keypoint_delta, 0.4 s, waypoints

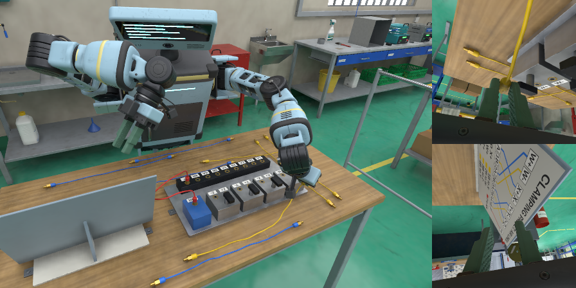R -219 376 585, -44 76 -47, 74 1 -67, 31. L 320 569 712, 43 77 48, -74 0 67, 14. Base. Camera 696, 2 52 85, 100 -4 0

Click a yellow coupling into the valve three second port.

R590504451500499501499499501 L493500499521500482498500499 B500500500
